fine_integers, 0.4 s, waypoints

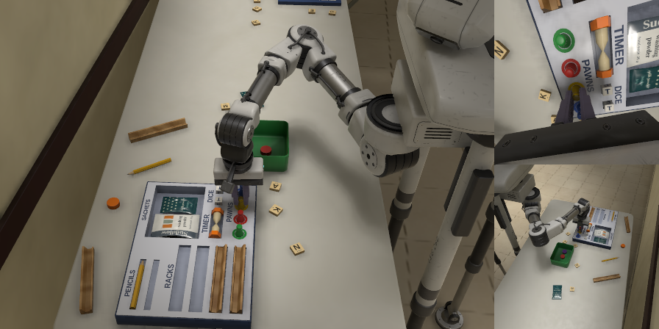R 572 20 58, -5 -4 -100, 100 0 -5, 12. Base. Camera 532 954 1056, 2 -73 -69, -100 -3 1
57182,2023,5754,-22171,-22128,926,1248,0,0,0

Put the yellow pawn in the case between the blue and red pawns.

57233,2027,5740,-22165,-22137,907,2748,-13,-6,0
